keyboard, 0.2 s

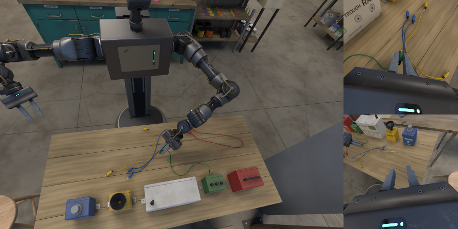R -522 712 387, 54 64 -55, -72 1 -70, 30. L 58 942 334, -53 74 -42, -62 0 78, 13. Camera 1020, 10 85 52, 99 -12 0

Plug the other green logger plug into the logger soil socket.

L> d26 s12 q12 x12
